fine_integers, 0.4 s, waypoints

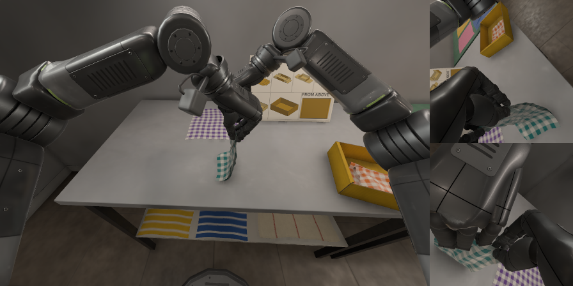R 525 -31 1036, -1 4 -100, -2 100 4, 0, tips 15 40 124, 22 51 126, 5 50 125, -12 47 122, -28 49 109. L 437 -42 1036, 20 5 -98, -2 100 4, 0, tips 14 -38 125, 21 -50 126, 2 -48 126, -13 -47 121, -27 -49 109. Base. Head 2 34. Camera 165 3 1269, 72 3 -69, 4 -100 -1
52486,-3058,103571,353,-31360,-578,0,1519,3969,12369,2172,5104,12590,484,4984,12527,-1241,4699,12151,-2800,4911,10928,43711,-4151,103561,-251,29407,671,0,1383,-3765,12522,2123,-4998,12555,192,-4837,12610,-1261,-4685,12128,-2728,-4879,10875,0,0,0,364,5944

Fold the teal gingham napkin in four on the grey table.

52588,-6605,101079,371,-31333,-960,0,1954,7360,10477,1846,2749,11416,501,3931,11944,-1241,4692,12151,-2772,4963,10924,43675,-7702,101066,-218,29380,1015,39,2039,-7786,10332,1766,-2636,11330,504,-3568,11872,-1261,-4681,12129,-2722,-4886,10875,-1,-2,0,335,5944
